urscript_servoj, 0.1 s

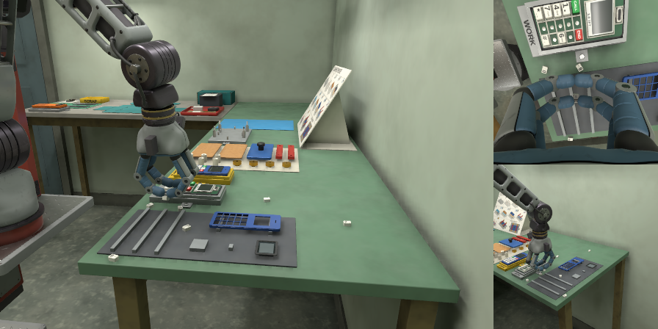R joints 8 11 123 10 46 -8, 735 -27 870, 2 13 -99, 99 -12 1, 0, tips 18 -8 130, 18 6 130, -18 10 131, -18 -10 131. Torso joints 263. Base. Camera 964 -663 1141, -11 95 -31, 99 12 0
servoj([0.1429, 0.1864, 2.1554, 0.1831, 0.8045, -0.1469])
rq_move(255)
set_thumb([0.018, -0.008, 0.130])
set_index([0.018, 0.006, 0.130])
set_middle([-0.018, 0.010, 0.131])
set_ring([-0.018, -0.010, 0.131])
set_torso([0.263])
set_base([0.000, 0.000, 0.0000])

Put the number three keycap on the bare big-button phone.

servoj([0.1297, 0.2011, 2.1276, 0.1986, 0.8952, -0.5550])
set_thumb([0.018, -0.007, 0.130])
set_index([0.018, 0.004, 0.129])
set_middle([-0.018, 0.006, 0.129])
set_ring([-0.018, -0.006, 0.129])
